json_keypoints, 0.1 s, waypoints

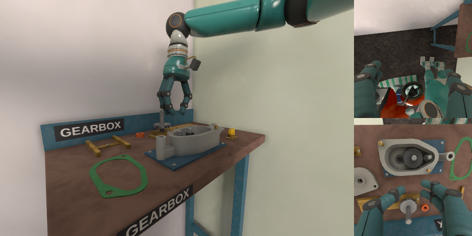R 517 -288 103, -7 8 -99, -16 98 9, 31, tips 0 -25 145, 12 24 146, -12 23 146. L 366 328 345, 0 0 -100, 0 -100 0, 126, tips 0 75 145, 12 -74 147, -12 -74 147. Base. Head -34 10. Camera 170 -53 148, 81 -56 -17, -57 -82 0
{"right": {"points": [524.7, -297.0, 222.6, 520.9, -313.1, 101.0, 512.9, -262.6, 105.4], "thumb": [0.0, -25.1, 145.4], "index": [11.5, 23.9, 146.4], "middle": [-11.5, 22.8, 146.3]}, "left": {"points": [365.5, 328.2, 464.5, 365.6, 255.2, 344.5, 365.6, 401.3, 344.6], "thumb": [0.0, 75.1, 145.4], "index": [11.5, -74.1, 146.5], "middle": [-11.5, -74.1, 146.5]}, "base": [0.0, 0.0, 0.000], "head": [-0.601, 0.166]}

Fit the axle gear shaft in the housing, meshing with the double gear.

{"right": {"points": [596.3, -300.6, 237.8, 597.2, -316.9, 116.2, 589.0, -266.3, 120.2], "thumb": [0.0, -25.5, 145.1], "index": [11.5, 24.4, 147.0], "middle": [-11.5, 22.4, 146.7]}, "left": {"points": [366.6, 328.9, 464.6, 366.7, 255.8, 344.6, 366.7, 401.9, 344.6]}}
